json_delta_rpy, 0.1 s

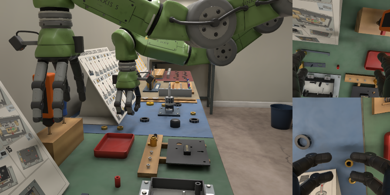R 451 95 54, -1 -2 -100, -36 93 -1, 29, tips 19 -22 130, 18 22 131, -18 22 131, -18 -22 131. L 345 436 177, 0 0 -100, 54 -84 0, 126, tips 18 74 147, 18 -74 147, -18 -74 147, -18 74 147. Base. Camera -80 744 306, 56 -80 -23, -82 -58 -1

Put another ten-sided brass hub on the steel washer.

{"right": {"position": {"x": 0.2, "y": 5.6, "z": -5.9}, "rotation": {"roll": -0.2, "pitch": 0.4, "yaw": -0.7}}}
